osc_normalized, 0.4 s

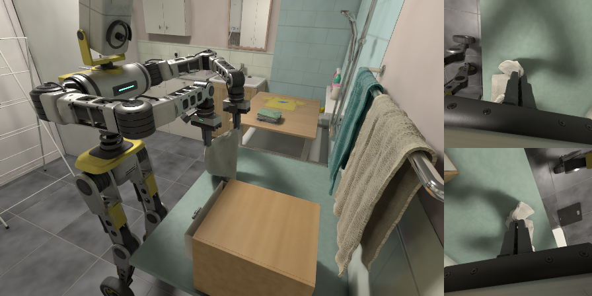R 403 75 1042, 6 6 -100, -97 22 -5, 3. L 453 275 1042, 9 1 -100, 99 -9 9, 3. Base. Camera 735 -628 1466, -31 81 -50, 92 38 4

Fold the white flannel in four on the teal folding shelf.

[0.040, -0.119, 0.404, 0.006, -0.038, 0.259, 1.00, -0.204, -0.037, 0.402, 0.004, -0.028, 0.005, 0.94, 0.000, 0.000, 0.000]
